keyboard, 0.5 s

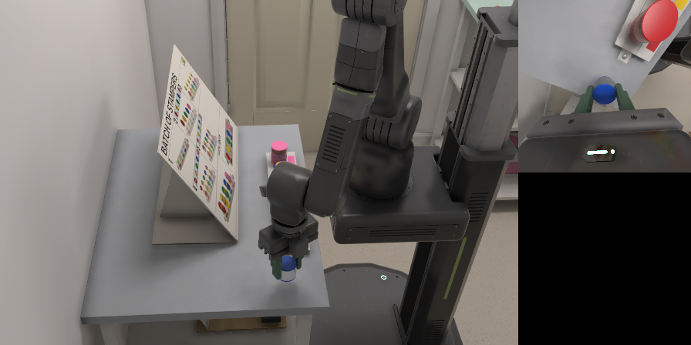R 60 959 805, 0 100 0, 84 0 55, 39. Base. Camera 1013, 0 66 75, 100 0 0

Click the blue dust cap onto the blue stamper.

> a6 r57 w116 x39
